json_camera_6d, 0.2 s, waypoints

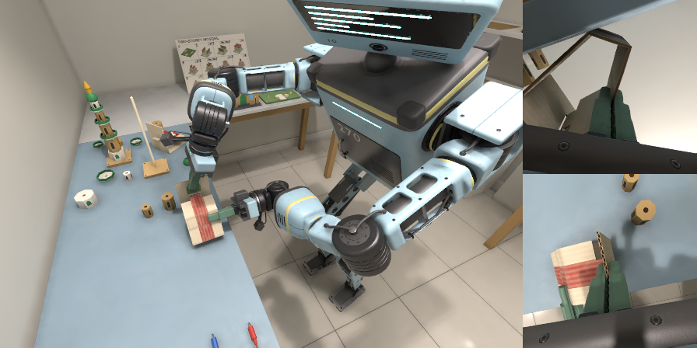R -192 27 708, -35 74 57, -40 -67 63, 2. L -138 120 712, -91 27 -31, 35 12 -93, 2. Base. Camera 626, 0 -76 -65
{"right": {"position": [-0.192, 0.027, 0.708], "rotation": [-0.848, 0.010, -0.529, -0.399, -0.669, 0.627], "gripper": 0.002}, "left": {"position": [-0.138, 0.120, 0.712], "rotation": [0.214, 0.956, 0.200, 0.349, 0.117, -0.930], "gripper": 0.002}, "base": [0.000, 0.000, 0.000]}

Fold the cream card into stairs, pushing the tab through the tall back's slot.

{"right": {"position": [-0.192, 0.030, 0.707], "rotation": [-0.856, 0.010, -0.517, -0.393, -0.663, 0.638], "gripper": 0.000}, "left": {"position": [-0.137, 0.120, 0.714], "rotation": [0.202, 0.958, 0.205, 0.353, 0.124, -0.928], "gripper": 0.000}, "base": [0.000, 0.000, 0.000]}
